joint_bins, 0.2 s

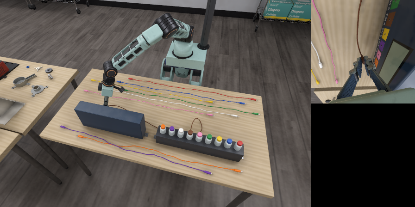R joints 5 55 -43 84 36 40 14, 543 -386 82, 10 -29 -95, 94 35 0, 11. Torso joints 330. Base. Camera 1171 133 936, -63 -19 -75, -26 96 -3

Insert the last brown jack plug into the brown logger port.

129 112 138 144 124 119 98 0 128 128 128 128
